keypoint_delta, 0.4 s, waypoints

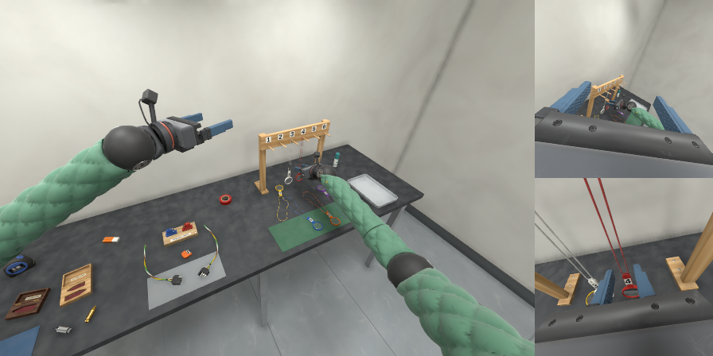R 177 686 940, -44 40 80, 88 -1 48, 34. L -145 240 538, 62 7 78, 79 -11 -61, 110. Camera 807, 0 63 78, 100 0 0

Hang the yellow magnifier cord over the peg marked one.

R511497479510506503493506493 L500500500500500500500500500
